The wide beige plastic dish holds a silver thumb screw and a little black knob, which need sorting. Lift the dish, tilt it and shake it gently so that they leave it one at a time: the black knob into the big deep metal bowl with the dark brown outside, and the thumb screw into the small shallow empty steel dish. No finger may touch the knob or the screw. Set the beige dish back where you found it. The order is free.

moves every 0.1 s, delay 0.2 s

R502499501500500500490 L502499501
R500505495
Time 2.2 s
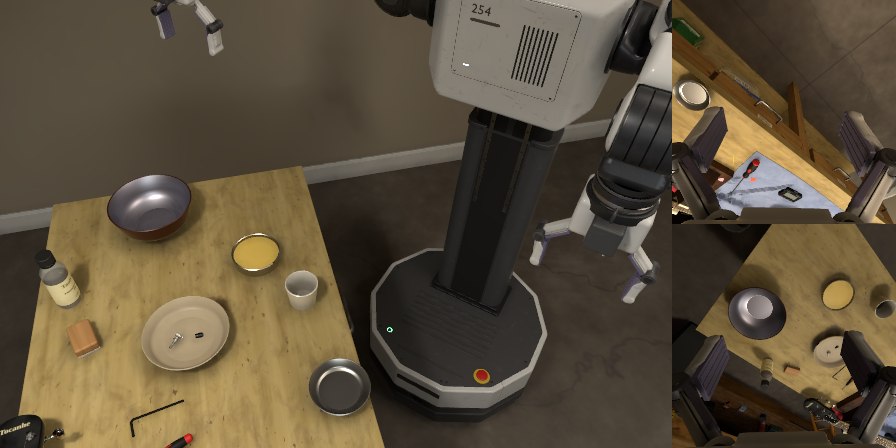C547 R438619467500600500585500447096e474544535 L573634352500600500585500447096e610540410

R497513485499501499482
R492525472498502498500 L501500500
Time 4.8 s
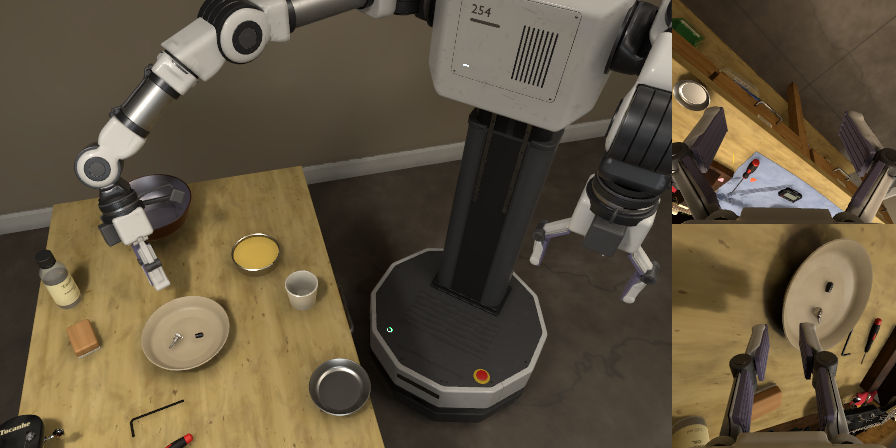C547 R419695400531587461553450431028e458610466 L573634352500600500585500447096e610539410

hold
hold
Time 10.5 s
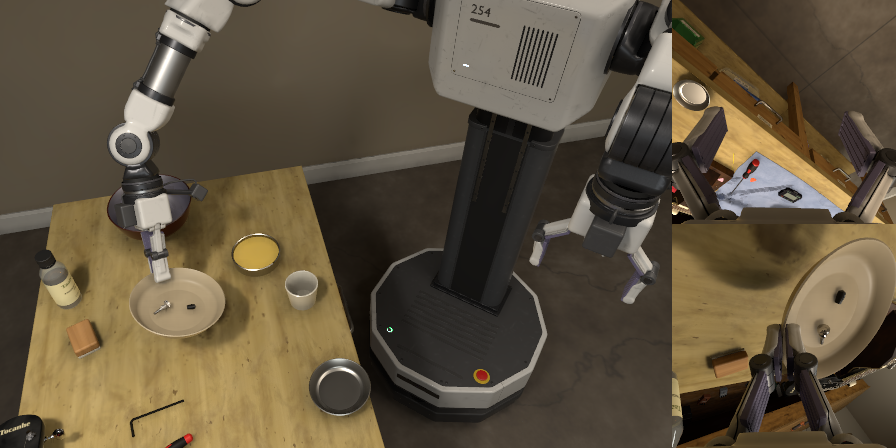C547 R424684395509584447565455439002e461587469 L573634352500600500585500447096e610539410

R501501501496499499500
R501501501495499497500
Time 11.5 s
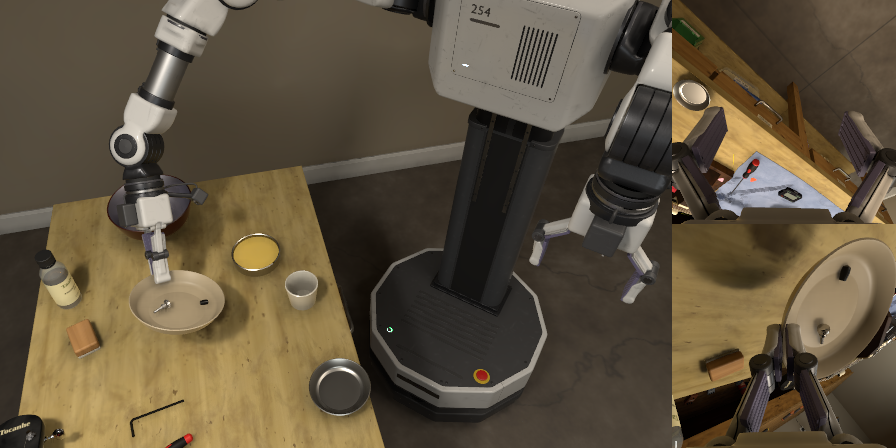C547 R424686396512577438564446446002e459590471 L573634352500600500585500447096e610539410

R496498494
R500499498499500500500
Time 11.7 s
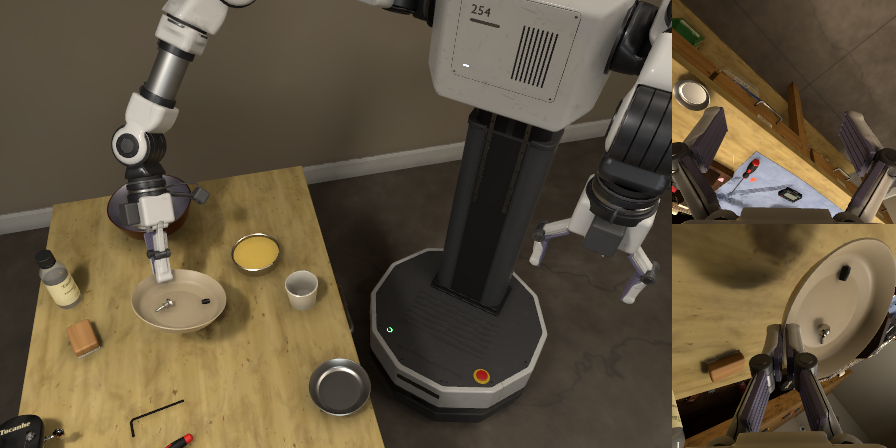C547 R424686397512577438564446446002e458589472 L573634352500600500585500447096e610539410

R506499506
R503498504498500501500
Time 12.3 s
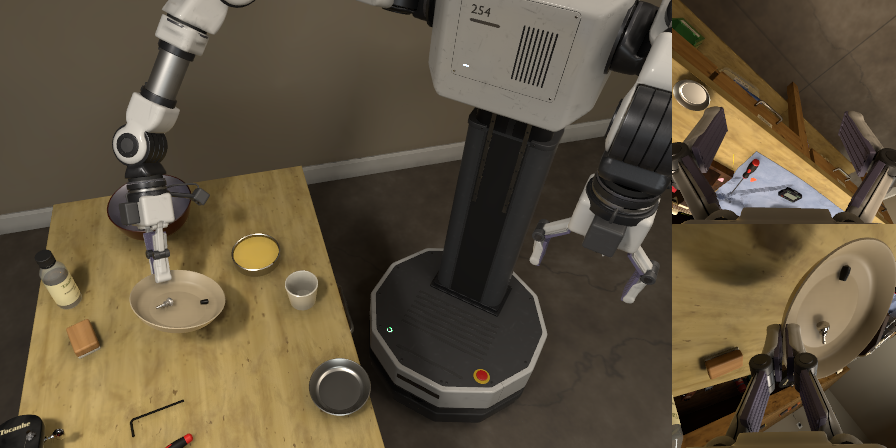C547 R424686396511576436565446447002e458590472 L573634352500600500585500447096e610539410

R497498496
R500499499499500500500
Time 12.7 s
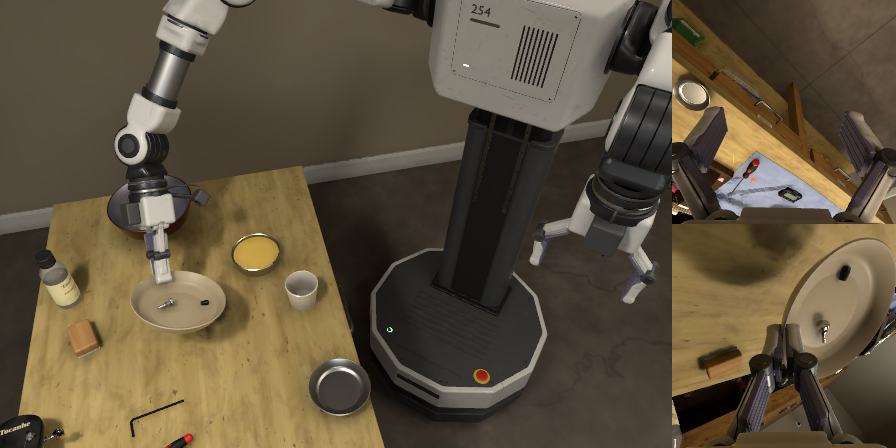C547 R424687396511576436566446447002e458590471 L573634352500600500585500447096e610539410

R498497496
R500498499
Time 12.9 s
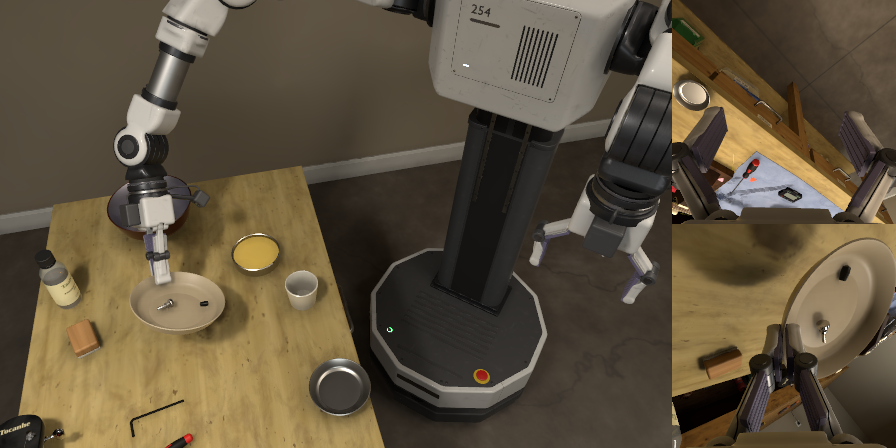C547 R424687396510576435566446447002e458589472 L573634352500600500585500447096e610539410

R506499505499500501500
R503499503
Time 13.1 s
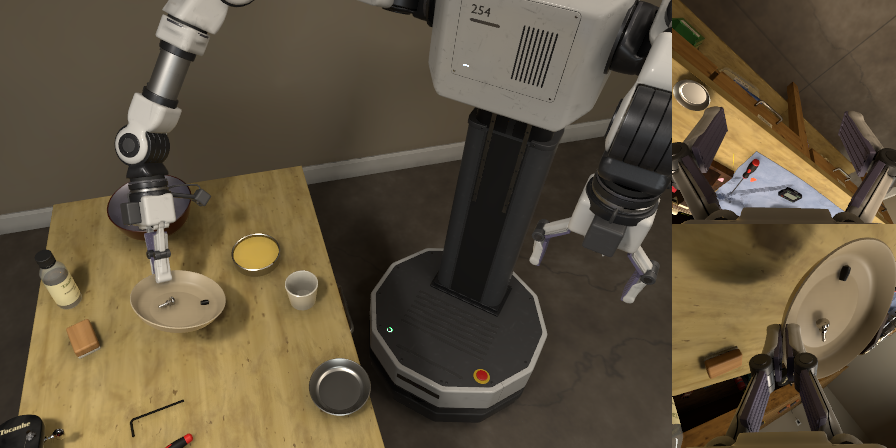C547 R424686396510576435566446447002e458590472 L573634352500600500585500447096e610539410

R497498496
R500499499
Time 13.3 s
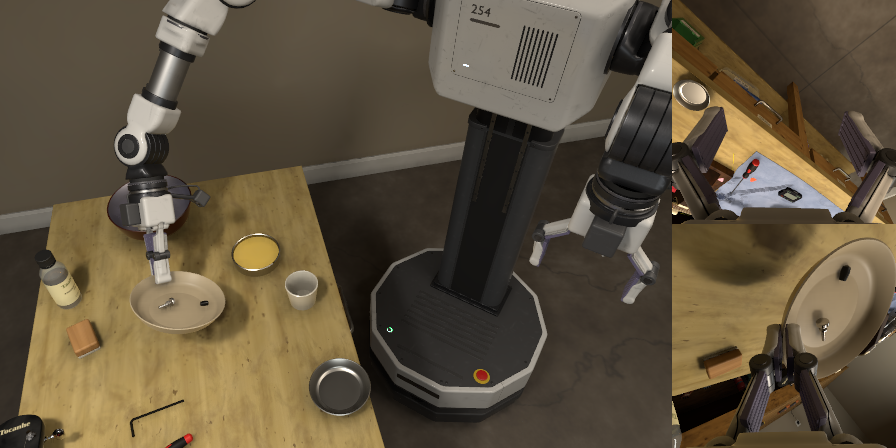C547 R424687396510575435566446447002e458589472 L573634352500600500585500447096e610539410

R506499506499500500500
R504498503
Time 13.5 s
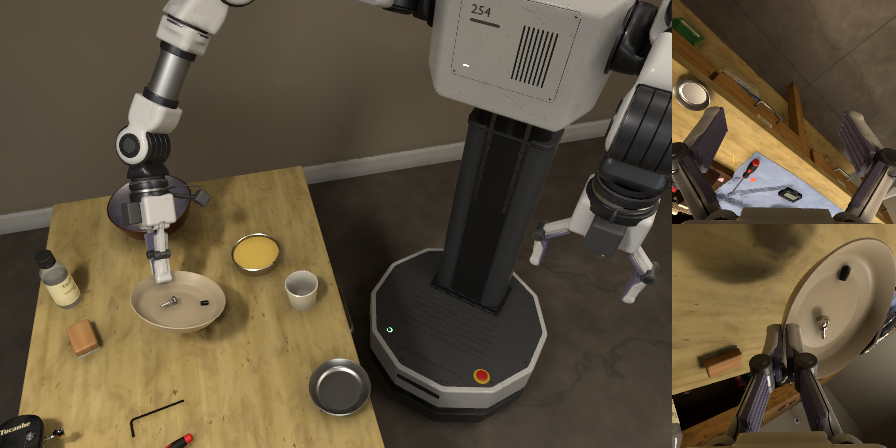C547 R424687396510575435566446448002e458590472 L573634352500600500585500447096e610539410

R497497496499500500500
R500499499
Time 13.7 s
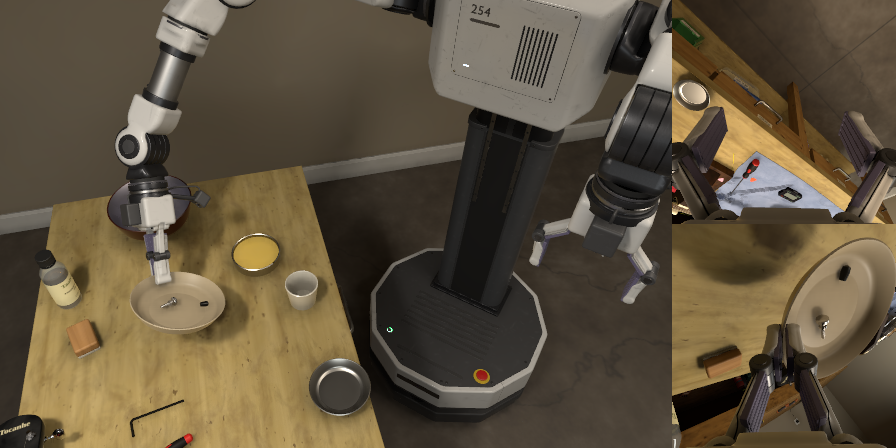C547 R424687396510575435566446448002e458589472 L573634352500600500585500447096e610539410

R506499506499500501500
R504498503
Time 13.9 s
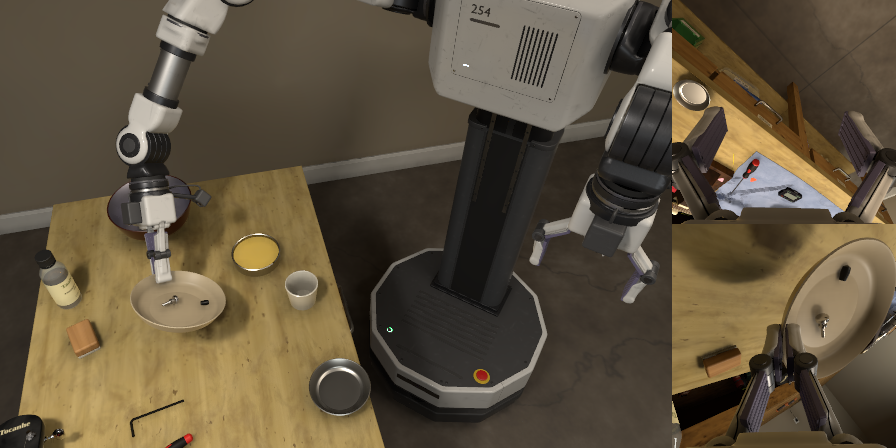C547 R424686396510575434566446448002e458590472 L573634352500600500585500447096e610539410

R497498495
R497499495
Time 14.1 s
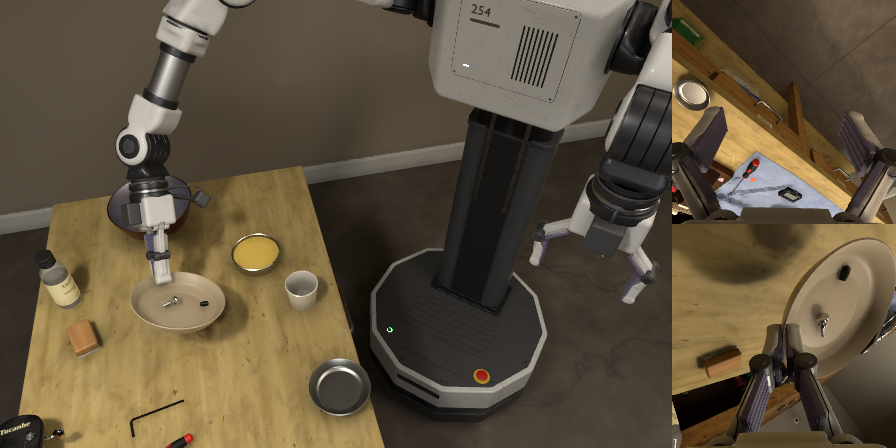C547 R424687397509575434566446448002e458589473 L573634352500600500585500447096e610539410

R502499501
R505498505
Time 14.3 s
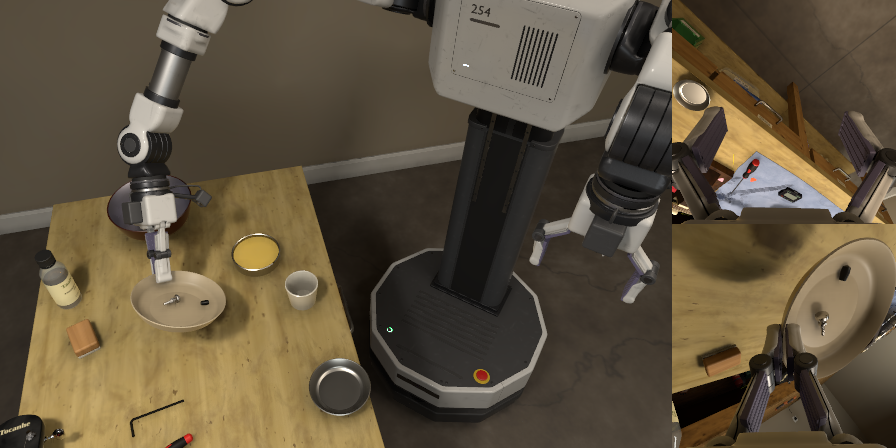C547 R424687396509575434567446449002e458590472 L573634352500600500585500447096e610539410

hold
hold
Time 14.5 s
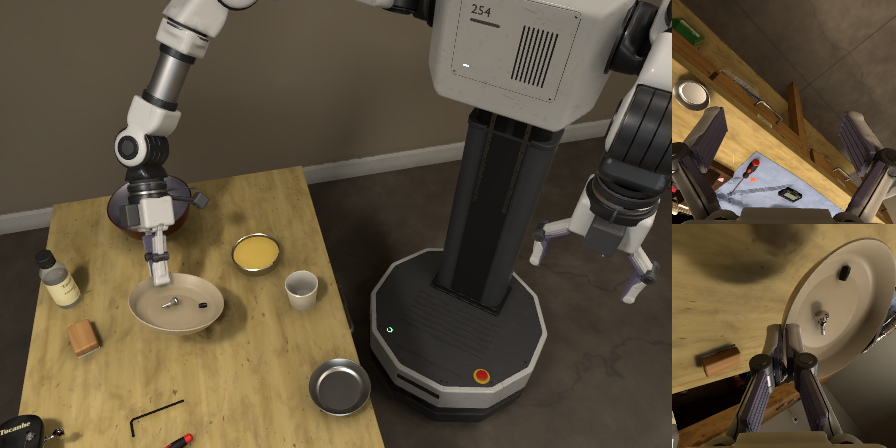C547 R423687395509575434567446448002e458590472 L573634352500600500585500447096e610539410

hold
R501499500
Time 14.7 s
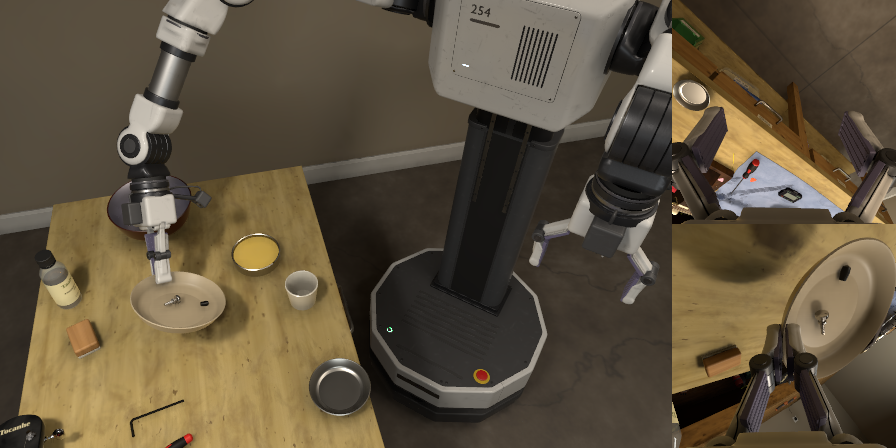C547 R424687396509575434567446448002e458589472 L573634352500600500585500447096e610539410

hold
hold
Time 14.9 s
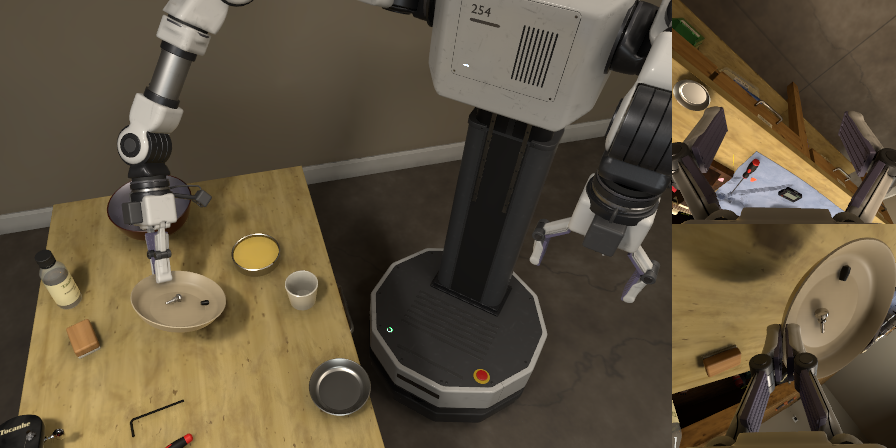C547 R424687396509575434567446448002e458589472 L573634352500600500585500447096e610539410

R504497503500501502500
R506496505500501504500
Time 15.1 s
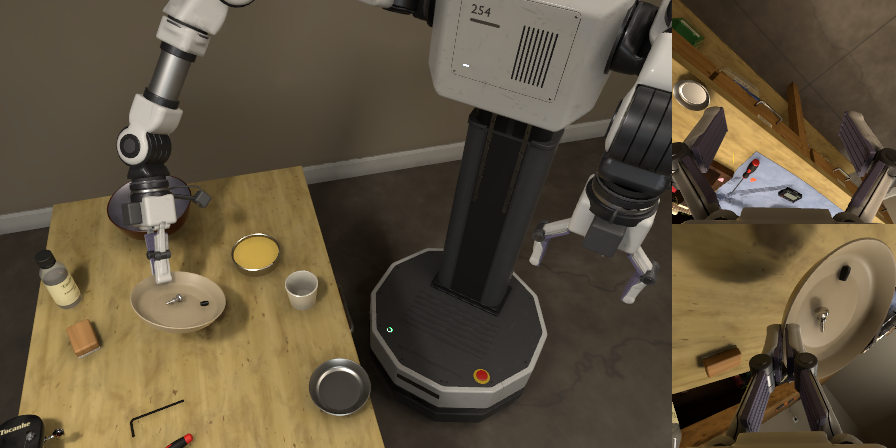C547 R424687396509575434567446448002e458590472 L573634352500600500585500447096e610539410

R502496500500501504500
R496498494
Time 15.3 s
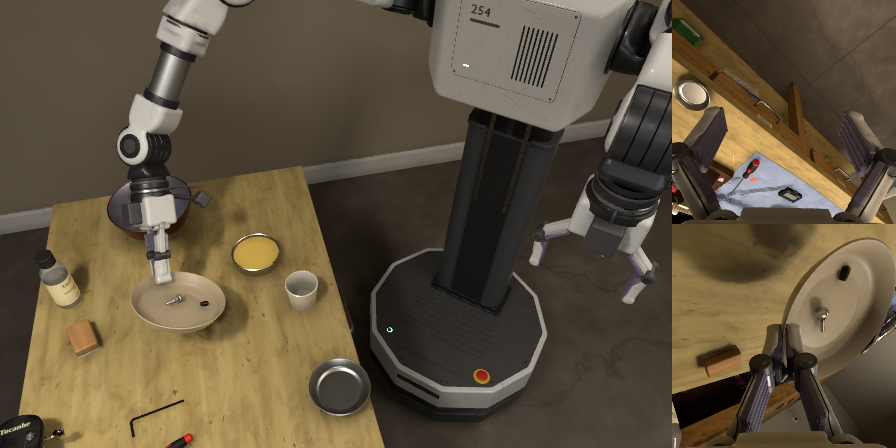C547 R424687396509575434567447448002e458589472 L573634352500600500585500447096e610539410

R499499497
R506500505499500501500
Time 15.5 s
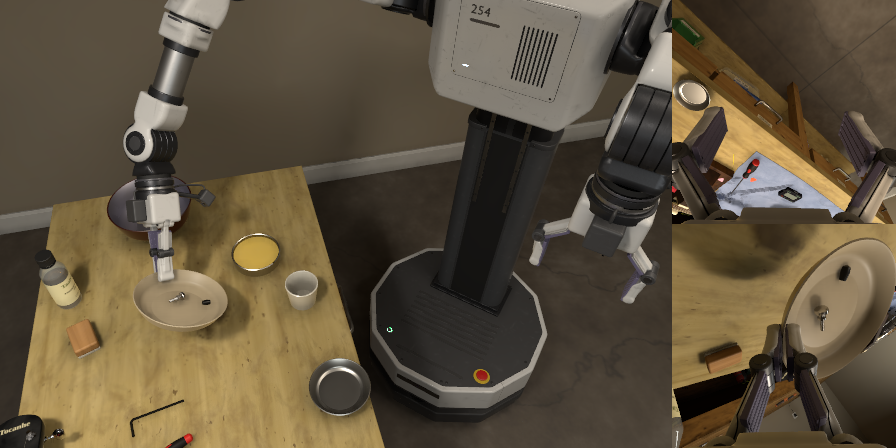C547 R425686397506575434568449448002e459587473 L573634352500600500585500447096e610539410

R503499504498500501500
R497497497
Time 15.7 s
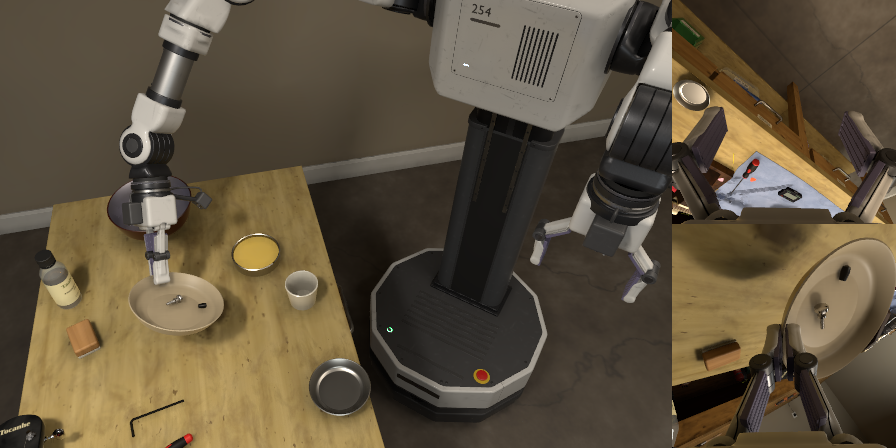C547 R424686395506575434568449448002e459589472 L573634352500600500585500447096e610539410

R500498499499500500500
R507499505
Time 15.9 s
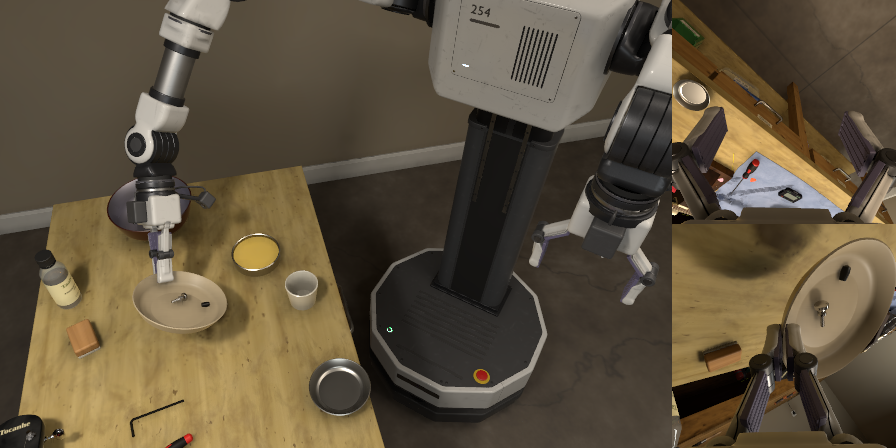C547 R424687397505575434569449448002e459587473 L573634352500600500585500447096e610539410

R504499503
R497498496
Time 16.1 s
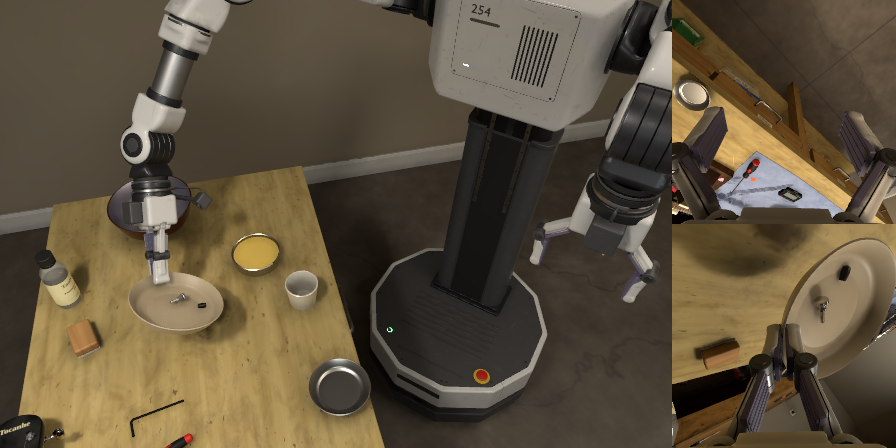C547 R424686396505574433569449448002e459588472 L573634352500600500585500447096e610539410

R500498499
R506499506
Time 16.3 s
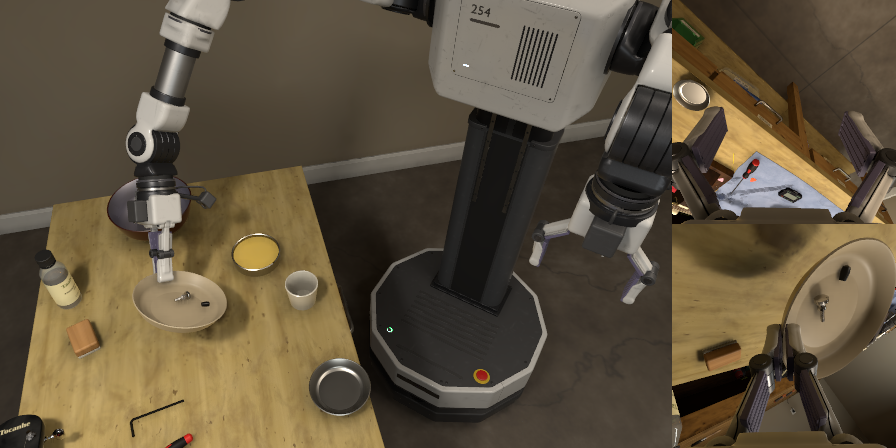C547 R425686397504574433569449448002e459587473 L573634352500600500585500447096e610539410

R503498503
R497498496
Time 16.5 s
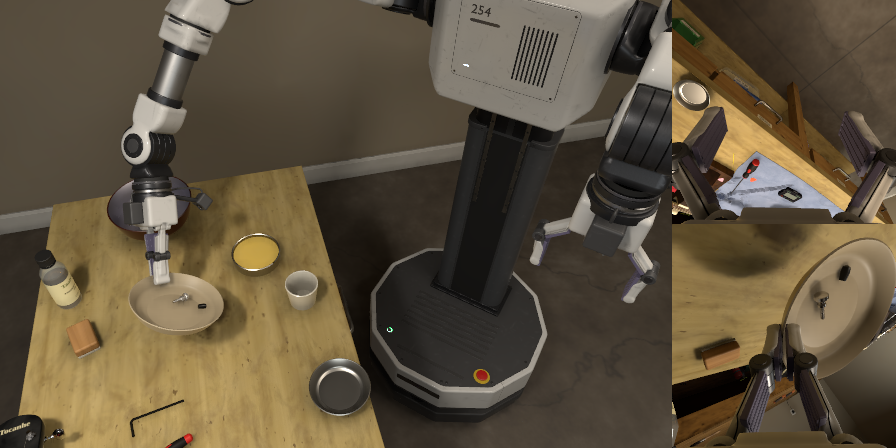C547 R424686396505574433569449448002e459588472 L573634352500600500585500447096e610539410

R500498499
R506499506
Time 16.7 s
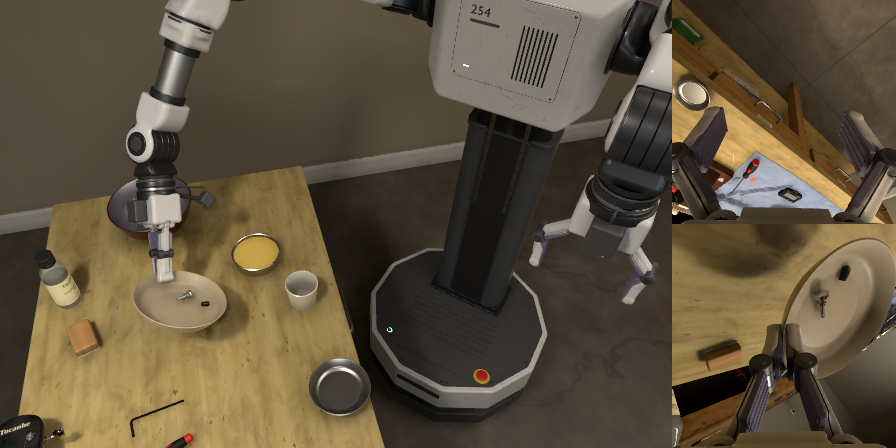C547 R424686397504574433569449448002e459587473 L573634352500600500585500447096e610539410

R503498503
R498498496
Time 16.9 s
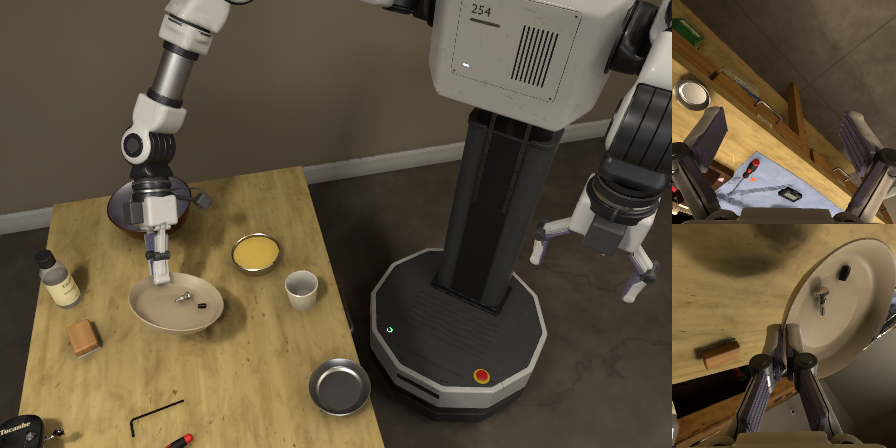C547 R424686396505574433569449448002e459588472 L573634352500600500585500447096e610539410

R501498498
R506499505
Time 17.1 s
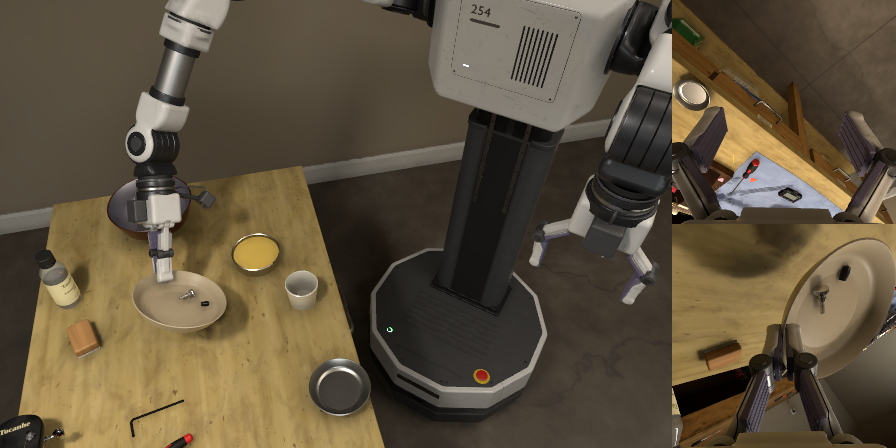C547 R424686397504574433569449448002e458587473 L573634352500600500585500447096e610539410

R503498503
R497498496
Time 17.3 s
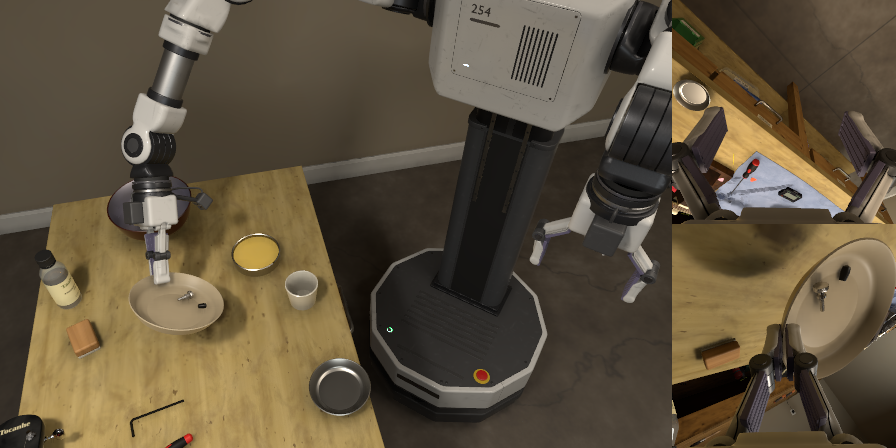C547 R424686396505574433569449448002e459588472 L573634352500600500585500447096e610539410

R500498499
R506499506
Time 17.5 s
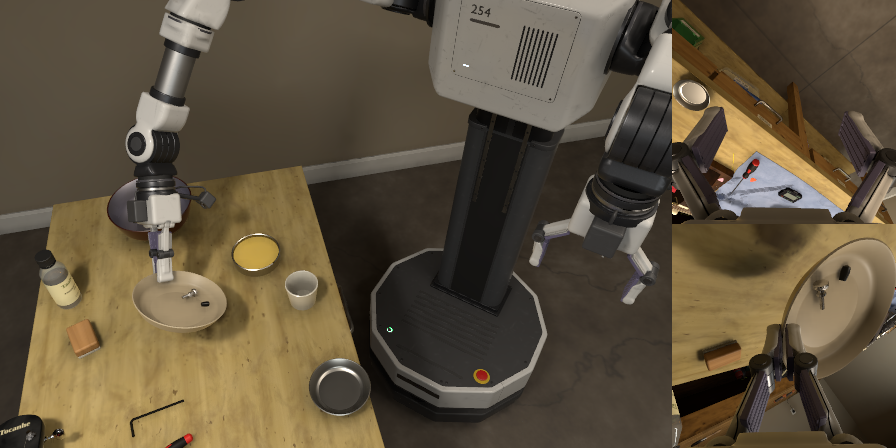C547 R424686397504574433569449448002e459587473 L573634352500600500585500447096e610539410

R503499503
R497498495
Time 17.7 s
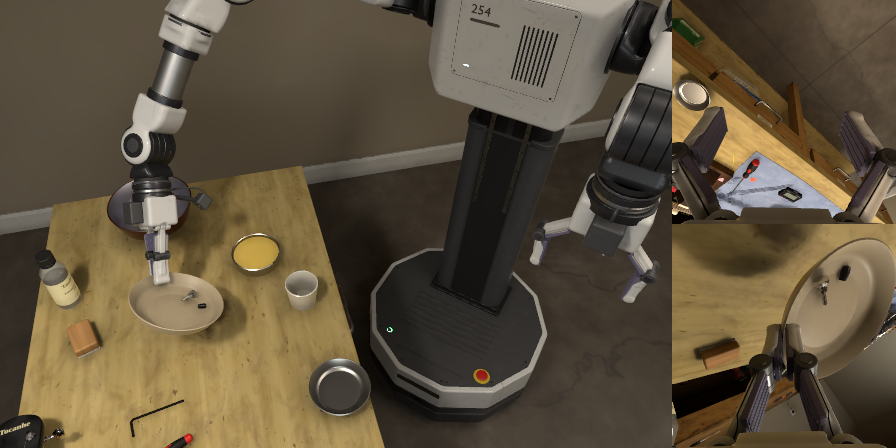C547 R424686396505574433569449448002e459588472 L573634352500600500585500447096e610539410

R498498496
R503499502
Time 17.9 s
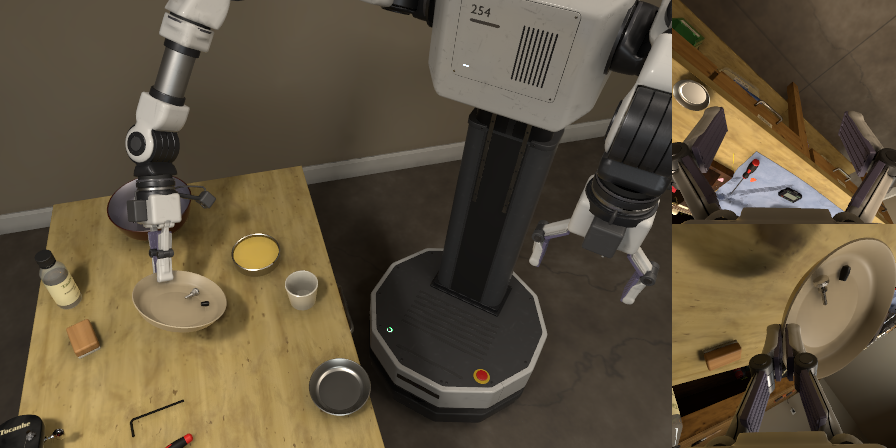C547 R424686397504574433569449448002e459587473 L573634352500600500585500447096e610539410

hold
R503498503
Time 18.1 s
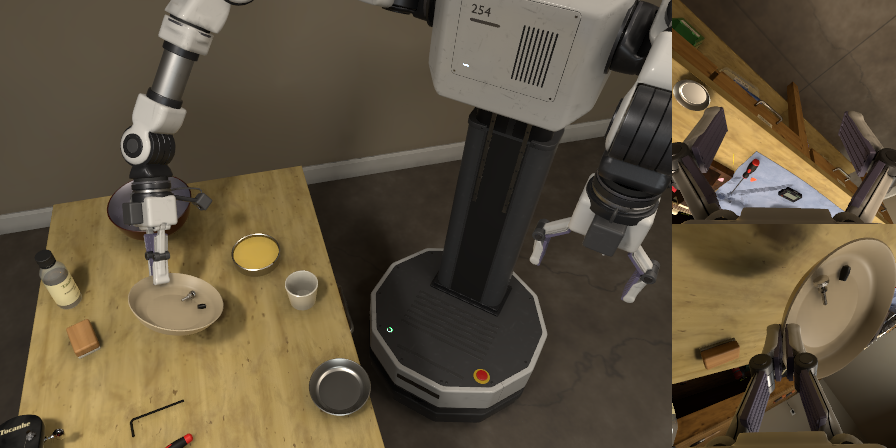C547 R423686395505574433569449448002e459589472 L573634352500600500585500447096e610539410

hold
hold
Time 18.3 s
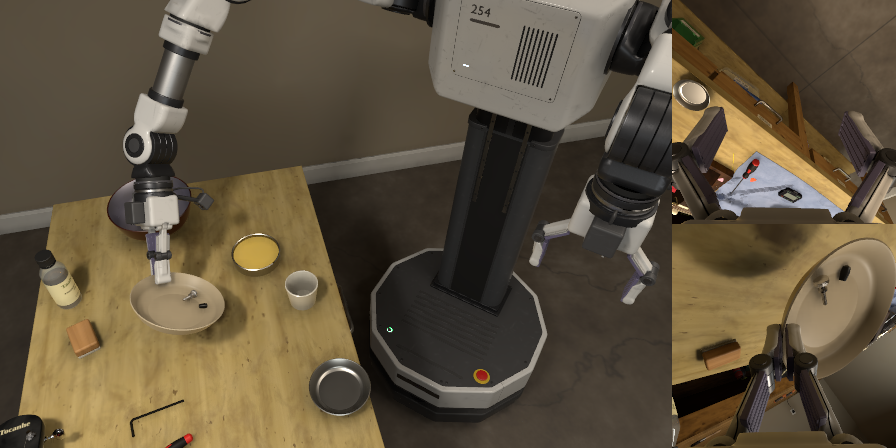C547 R424687396505574433569449448002e459588472 L573634352500600500585500447096e610539410

hold
hold
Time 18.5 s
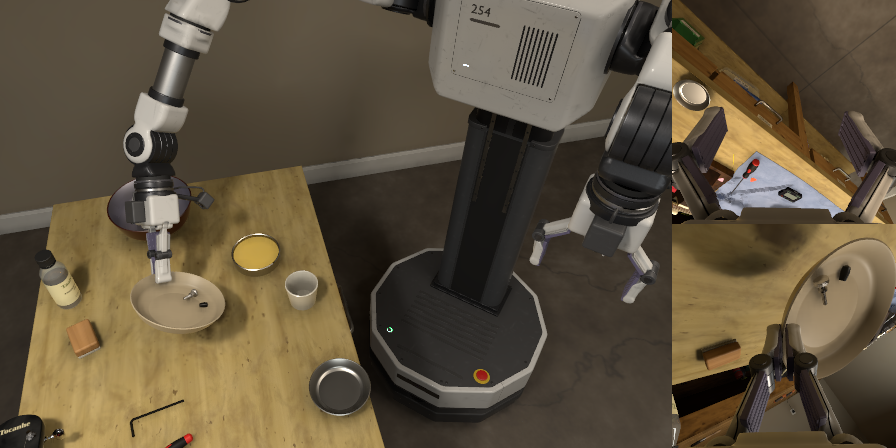C547 R424686396505574433569449448002e459588472 L573634352500600500585500447096e610539410

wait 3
R504499504498500499500
R505500505497499498500
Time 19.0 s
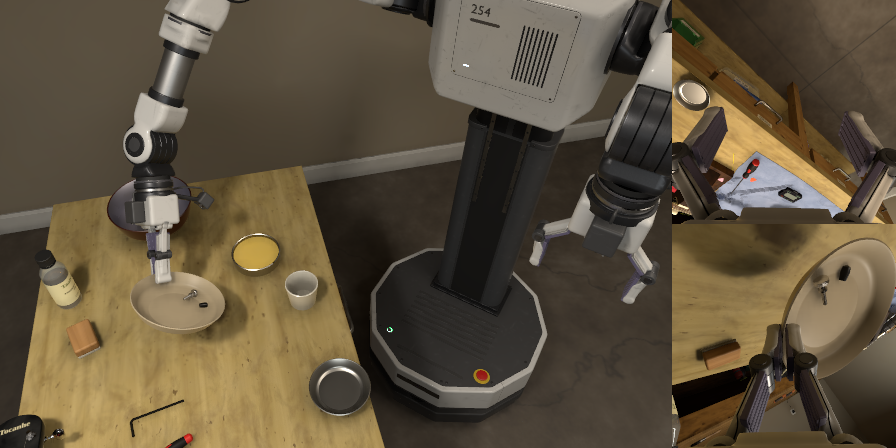C547 R424686396505574433569449448002e459588472 L573634352500600500585500447096e610539410

R500501500
R495500494498500500500
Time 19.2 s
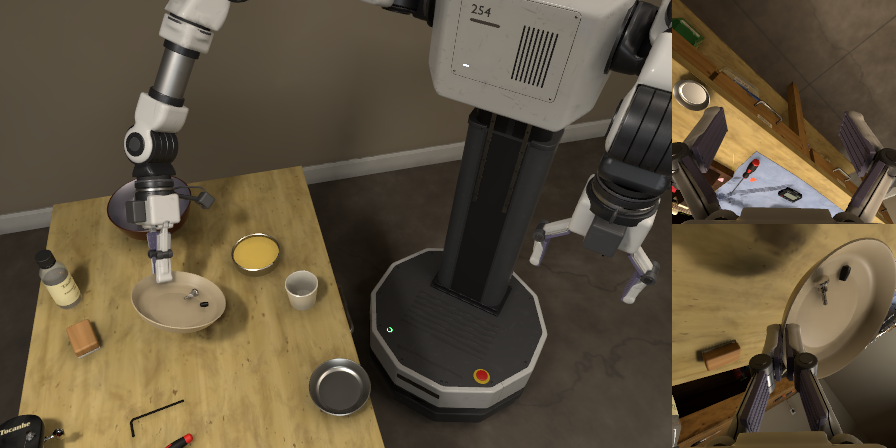C547 R425687397505573432568448449002e458588473 L573634352500600500585500447096e610539410

R499499498
R507499506
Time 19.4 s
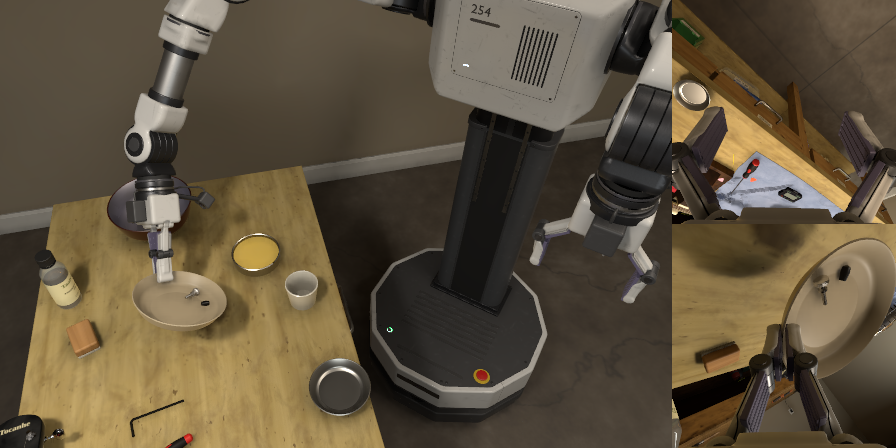C547 R424687396507572431568447450002e458589473 L573634352500600500585500447096e610539410

R504498504499500501500
R498498496
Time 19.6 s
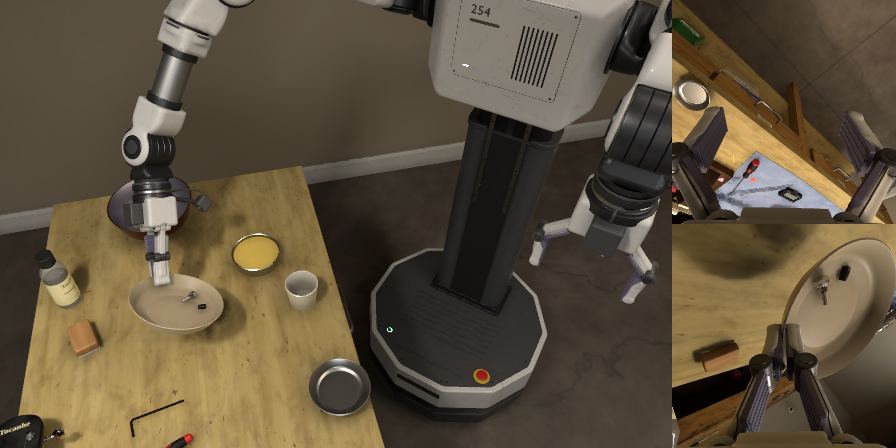C547 R424687396506572431568447450002e458590472 L573634352500600500585500447096e610539410

R497499496
R502499501499500500500
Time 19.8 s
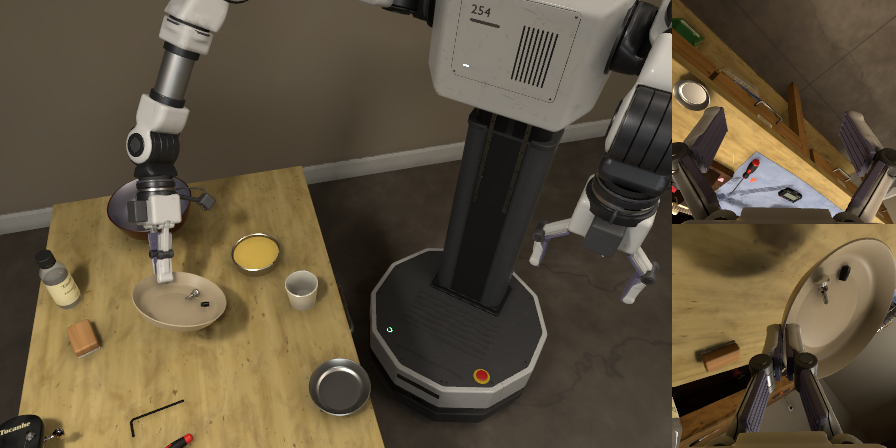C547 R424687396505572431569447450002e458589473 L573634352500600500585500447096e610539410

R504498504
hold
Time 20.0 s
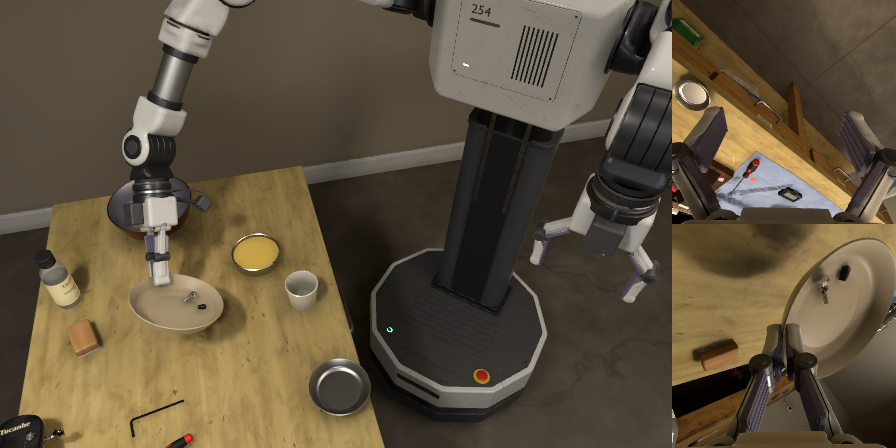C547 R423687396506572431569447450002e458590472 L573634352500600500585500447096e610539410

hold
R502499501
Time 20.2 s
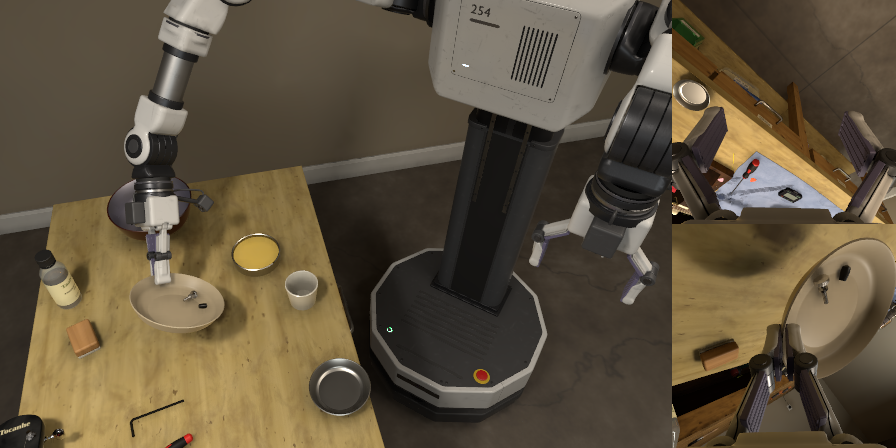C547 R424687396505571430569447451002e458589473 L573634352500600500585500447096e610540410

hold
R503500502499500499500
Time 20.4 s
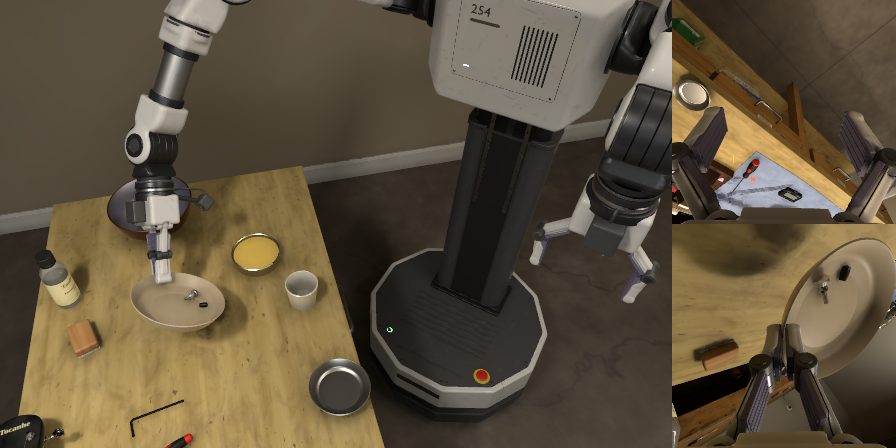C547 R424687396505571430569447451002e458589473 L573634352500600500585500447096e610539410

R505501506498499498500
R503501504497499498500
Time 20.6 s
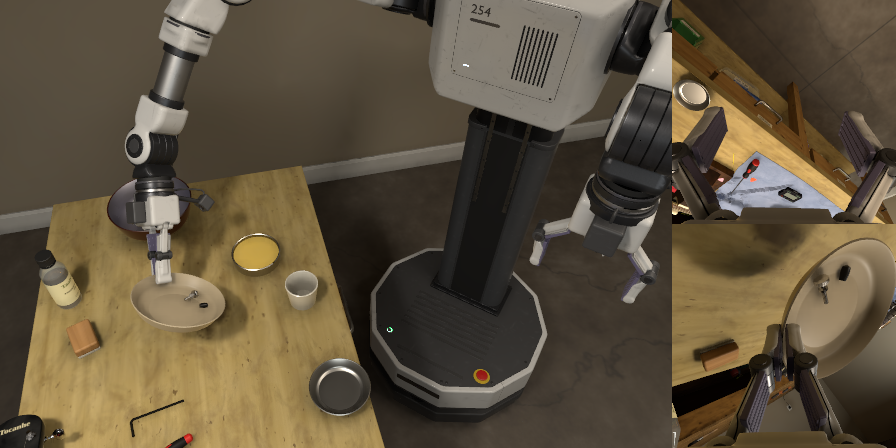C547 R424687396505571430569447451002e458589473 L573634352500600500585500447096e610539410

R497500496
R497499494498500500500
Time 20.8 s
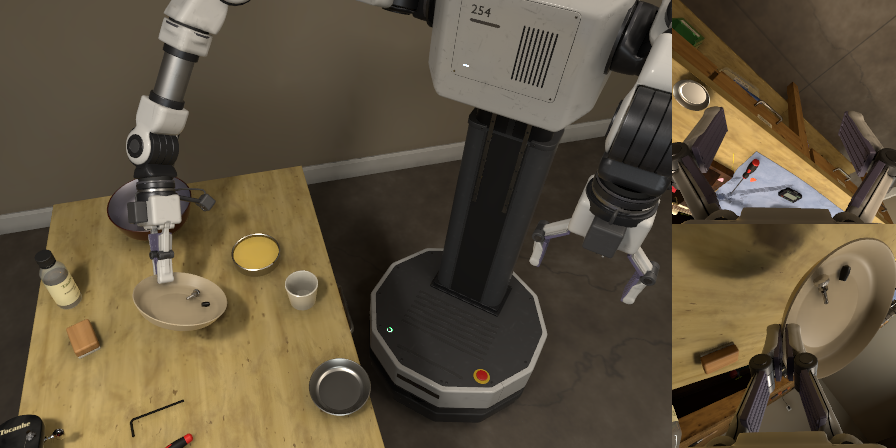C547 R425688397507570429568445452002e457589474 L573634352500600500585500447096e610539410

R503499502499500501500
R505499506498500501500
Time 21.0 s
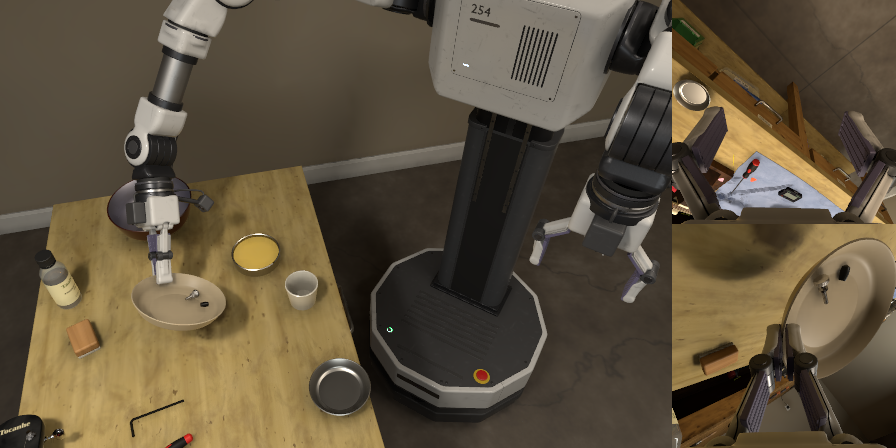C547 R424688396508569428568444453002e457591474 L573634352500600500585500447096e610539410

R500498499
R497498494
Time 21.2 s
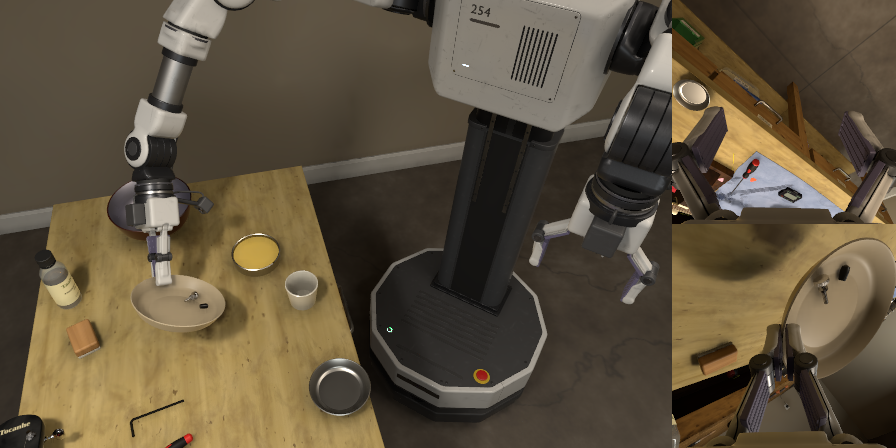C547 R424688397507569428568444453002e457591473 L573634352500600500585500447096e610539410

R500499498
R504499504
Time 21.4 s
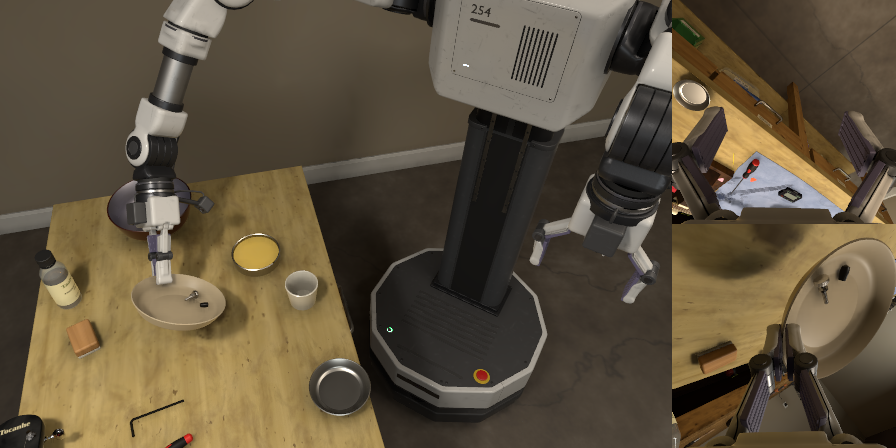C547 R423688396507568427569444454002e457591474 L573634352500600500585500447096e610539410

hold
hold
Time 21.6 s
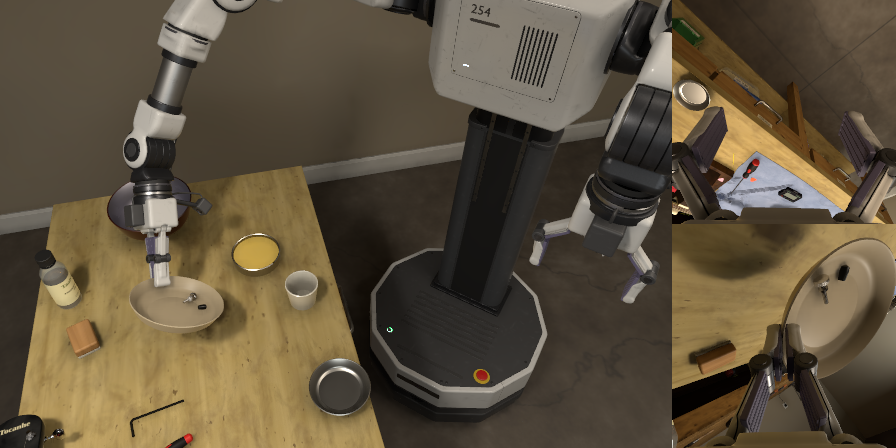C547 R423688396507568427569444454002e457592473 L573634352500600500585500447096e610539410

hold
hold
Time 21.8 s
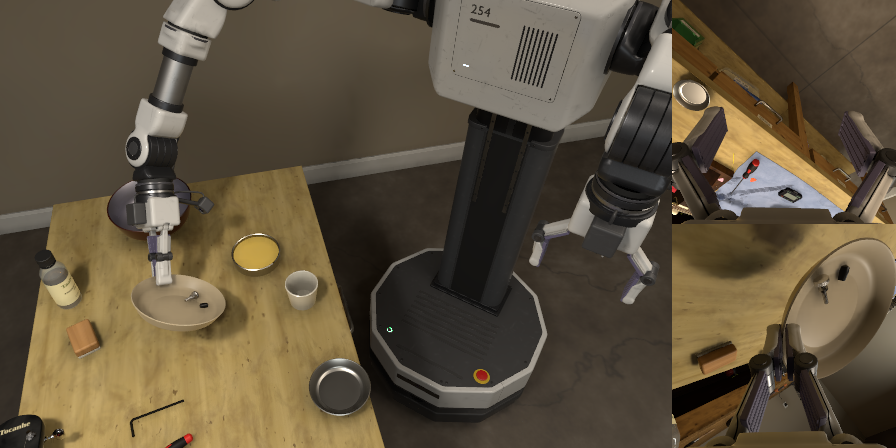C547 R424688396507568427569444454002e457591474 L573634352500600500585500447096e610539410

R503500503498500500500
R503500505497500499500
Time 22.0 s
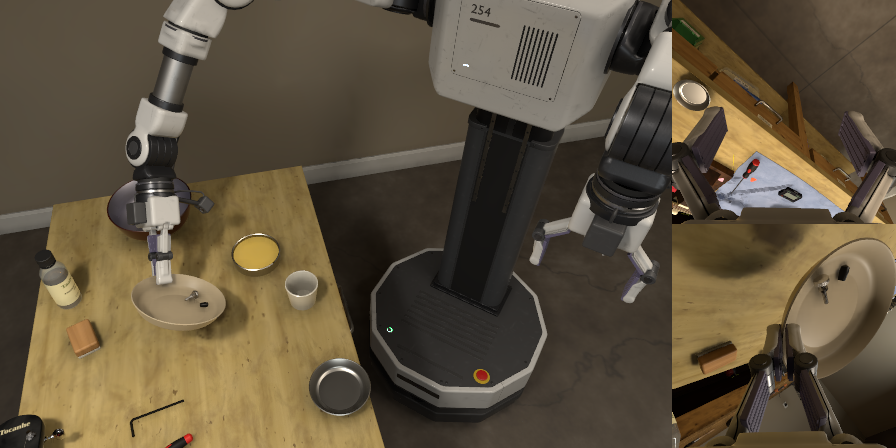C547 R424688396507568427569444454002e457591474 L573634352500600500585500447096e610539410

R500500500497500499500
R496499493498499499500
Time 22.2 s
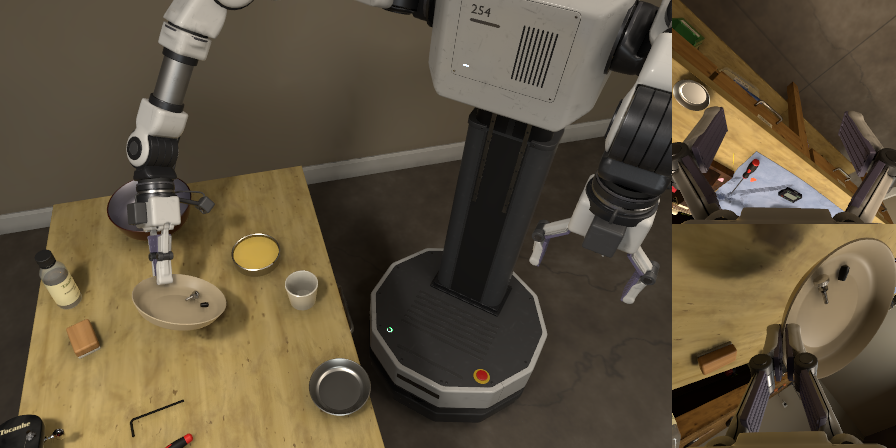C547 R424689397507567426569443455002e457591474 L573634352500600500585500447096e610539410

R500499497498499500500
R505499506
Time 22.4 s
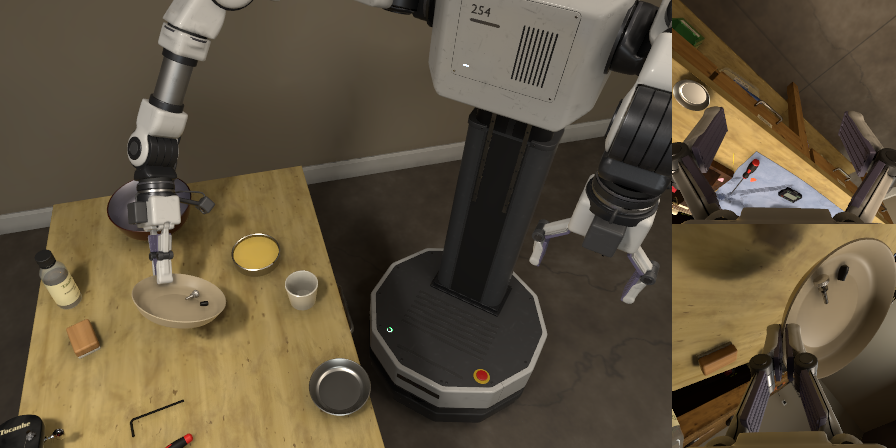C547 R424689397508566425568442456002e456592474 L573634352500600500585500447096e610539410

R504498504498501501500
R498498495499500501500
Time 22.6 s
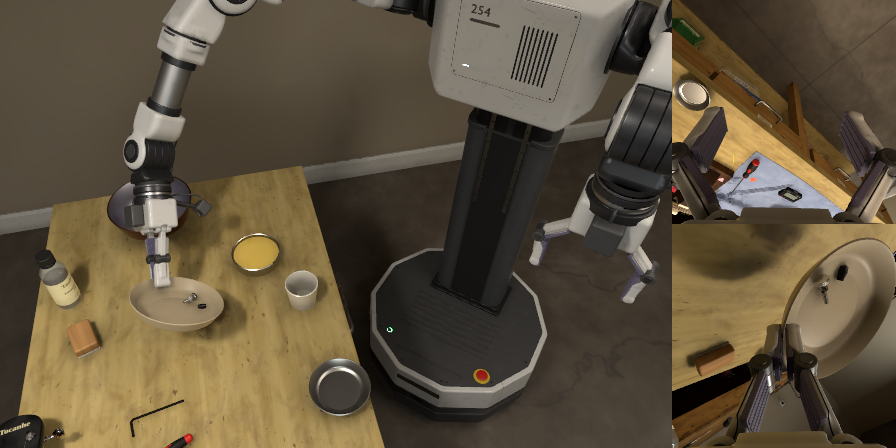C547 R423689396508565425568441457002e456594473 L573634352500600500585500447096e610539410

R498499495
R502499501
